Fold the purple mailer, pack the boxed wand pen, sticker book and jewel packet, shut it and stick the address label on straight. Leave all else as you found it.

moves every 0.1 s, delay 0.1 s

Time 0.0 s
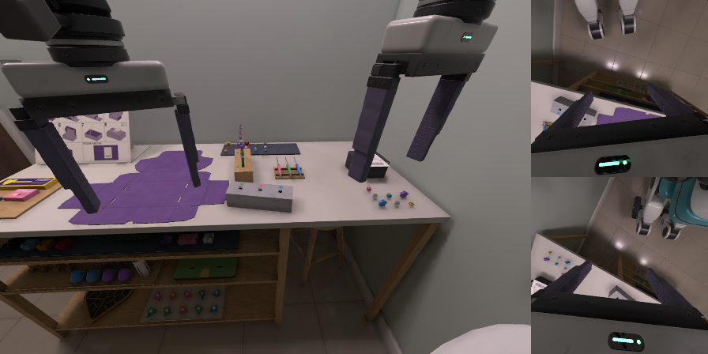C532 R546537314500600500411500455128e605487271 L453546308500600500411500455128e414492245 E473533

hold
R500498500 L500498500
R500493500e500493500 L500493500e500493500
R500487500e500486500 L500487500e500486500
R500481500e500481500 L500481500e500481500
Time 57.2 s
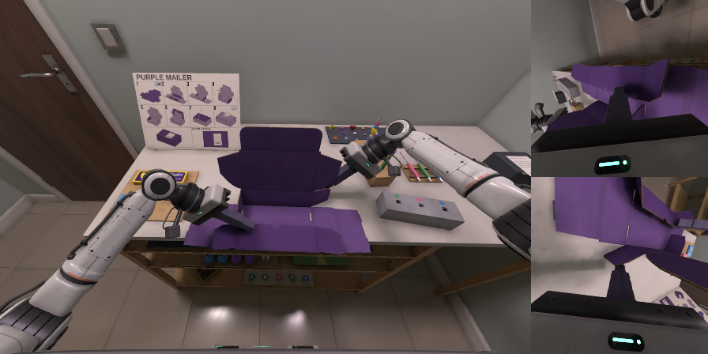C548 R547627347439579497421439502000e611566273 L489625314570571501429570500000e402598253 E500548

R507497464507506499500
R496499467508506499500
R489500468508506499500
R480502471507505498500
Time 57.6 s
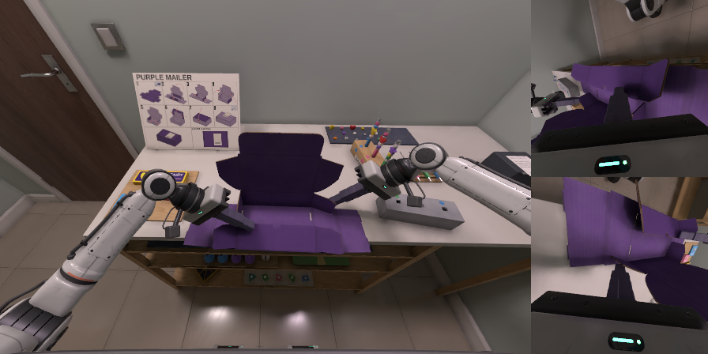C548 R549626332441579513420440503000e624563255 L488625314570571501429570500000e402598253 E500548

R472504477505504497500
R467506485504503494500
R466506493505503492500
R467505502505503492500
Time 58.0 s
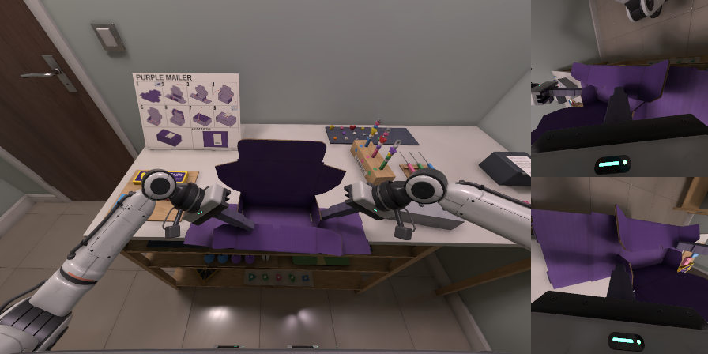C548 R537628324448582524416446502000e624565255 L488625314570572501428570500000e402598253 E500548

R470505509504503492500
R474505518504502493500
R478505523503502494500
R486504517502501496500e483505519
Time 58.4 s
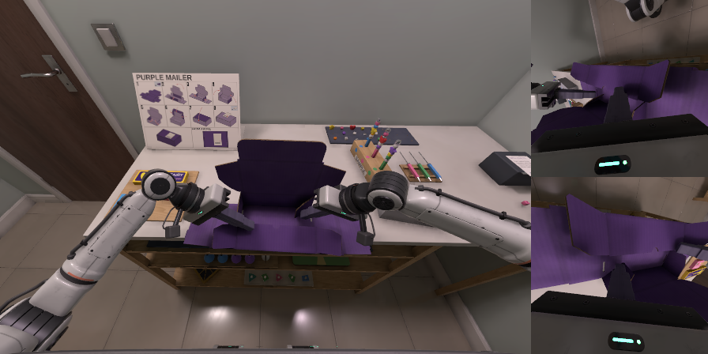C548 R525630329459585532410456503000e613572266 L488625314570572501428570500000e402598253 E500548

R494502510
hold
R500500502
hold
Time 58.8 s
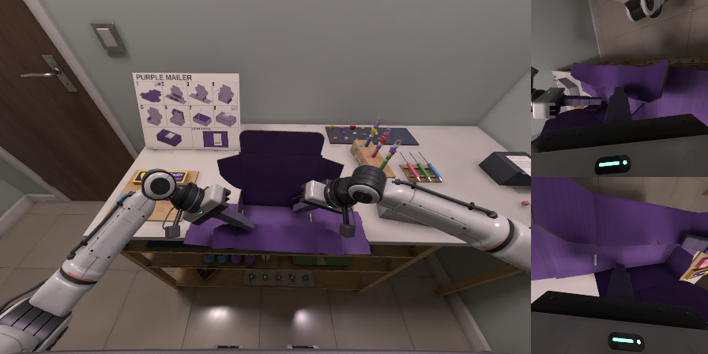C548 R522631332461586533409458503000e611572269 L488625314570572501428570500000e402598253 E500548

R500500500
R498500494
R495500487
R491500479
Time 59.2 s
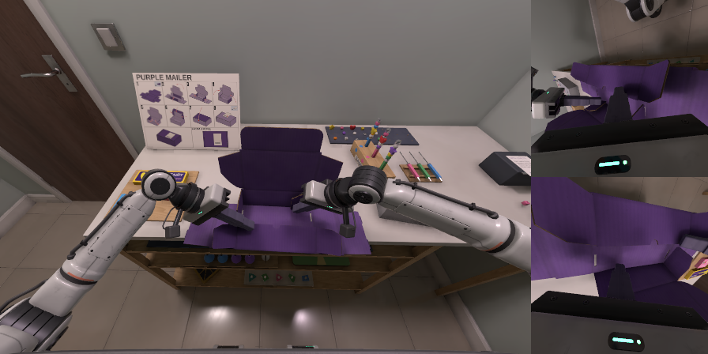C548 R521630330461586533409458503000e611572268 L488625314570572501428570500000e402598253 E500548

R489497475500500500540
R494479484500500500540
R502460497499500499540
R511458502497499494540
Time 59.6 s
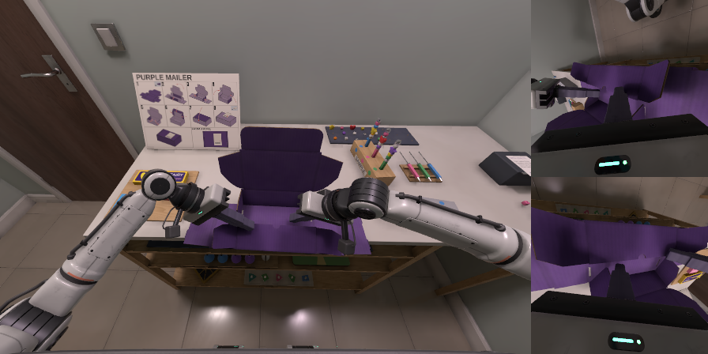C548 R519624323461586534409458503000e612571268 L488625314570572501428570500000e402598253 E500548

R518466501494498489540
R522476500493498485540
R523485499492498483540
R525497498492498483540
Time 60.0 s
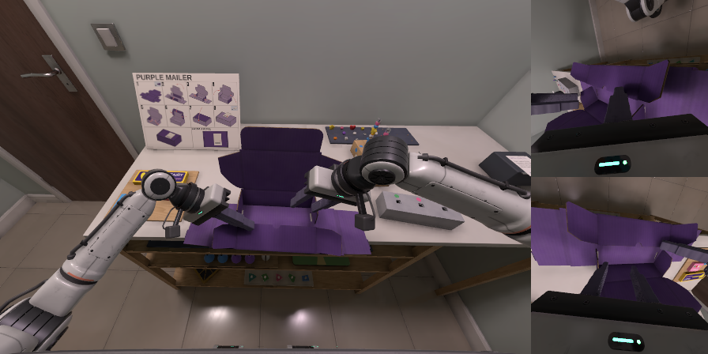C548 R527611323476593526403474503074e609562277 L488625314570572501428570500000e402598253 E500548

R525509497492499483540
R522526496493499486525
R516541496495499490500e494508501
R509550498497500494500e497513496
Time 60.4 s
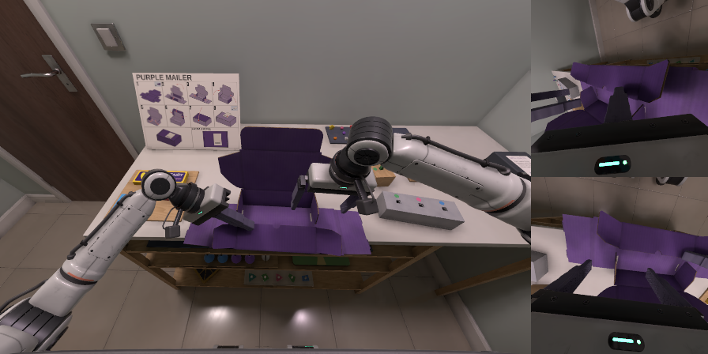C548 R536617321497599515400496503128e606563280 L488625314570572501428570500000e402598253 E500548

R503549500
R501534500
R500518500
R500513500
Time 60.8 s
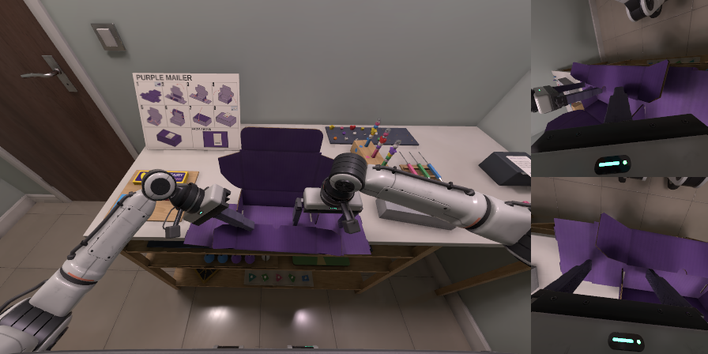C548 R538635321501599513400500503128e605568278 L488626314570572501428570500000e402598253 E500548

R499516500 L498503500
R500518500 L498495498500502501500
L497487494500503500500e498500501
L497490485503498498500
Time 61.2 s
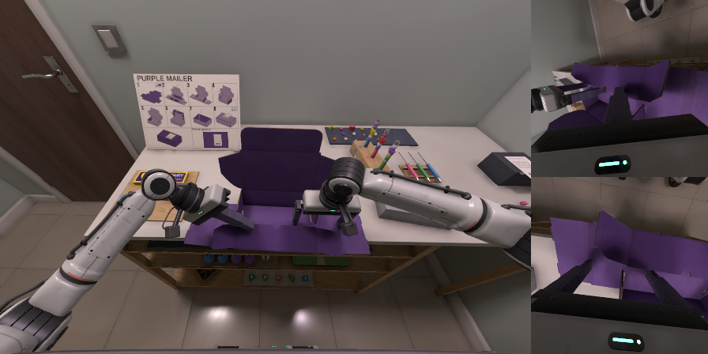C548 R538636322500599514400500503128e605569279 L488624313570572500428570502000e402598254 E500548

L498498474507492495500
L499503472509490494500
L500502478510491495500
L500502484509495496500
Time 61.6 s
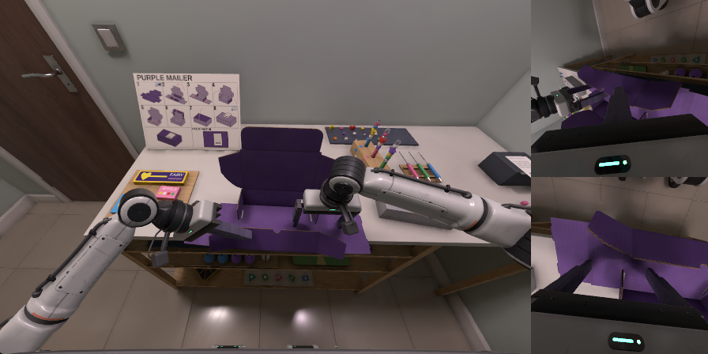C548 R538635322500599514400500503128e605568279 L487622303574566516433574502000e395600233 E500548

L500503486508499497500
L500505488507501499500
L497506489504501500500
L481506483498502504500
